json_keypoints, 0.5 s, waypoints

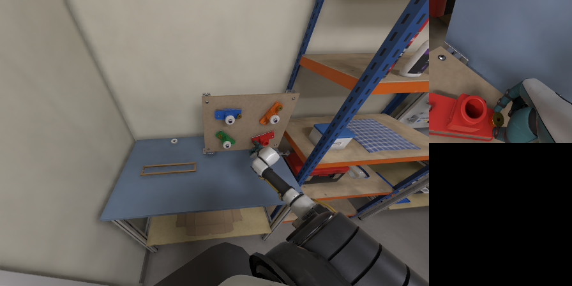R 498 -591 945, 91 -42 -1, -2 -3 -100, 10, tips 8 29 125, 21 62 126, 7 45 75, -9 41 66, -21 39 59. Base. Head -30 42. Camera 64 -48 1544, 64 -37 -67, -50 -87 0
{"arm": {"points": [389.1, -540.3, 946.0, 498.4, -590.1, 960.1, 497.8, -591.0, 930.5], "thumb": [8.0, 28.9, 125.2], "index": [20.6, 62.1, 125.6], "middle": [6.8, 45.0, 74.5], "ring": [-9.4, 40.6, 65.7], "little": [-21.4, 39.3, 59.4]}, "base": [0.0, 0.0, 0.000], "head": [-0.521, 0.732]}

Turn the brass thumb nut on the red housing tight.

{"arm": {"points": [389.0, -540.0, 946.0, 498.3, -589.6, 963.8, 497.6, -590.8, 927.1], "thumb": [15.5, 23.9, 125.0], "index": [15.5, 68.0, 125.5], "ring": [-9.4, 40.6, 65.8], "little": [-21.2, 39.3, 59.5]}}
